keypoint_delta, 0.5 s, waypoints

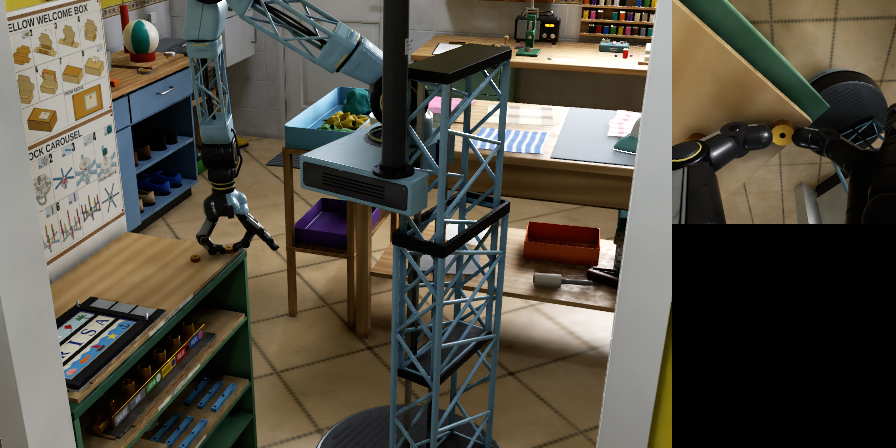R -292 963 2053, 3 100 1, 94 -3 35, 19, tips 0 -24 157, 30 115 165, 0 18 159, -30 116 165. Base. Camera 978, 0 40 92, 100 1 0

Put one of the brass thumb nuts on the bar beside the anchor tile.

R500480500514500505485501495t500505498i500489507m500491496r500486509 B500500500
